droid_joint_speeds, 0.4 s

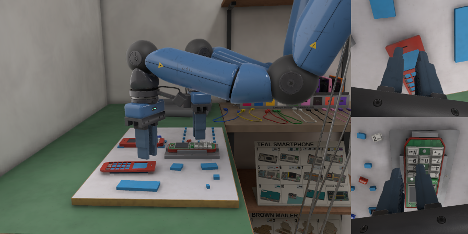R joints -25 4 107 0 -110 13, 416 -56 68, 0 0 -100, -21 98 0, 20. L joints -14 19 86 0 -105 -11, 535 100 67, 0 -1 -100, 43 90 0, 20. Torso joints 731. Base. Camera 385 833 322, 11 -97 -22, -99 -10 -3

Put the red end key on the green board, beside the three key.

[0.44, 0.04, -0.05, -0.01, 0.00, -1.80, 0.78, -0.02, 0.00, 0.00, 0.00, 0.00, 0.02, 0.78, 0.000, 0.000, 0.000, 0.000]
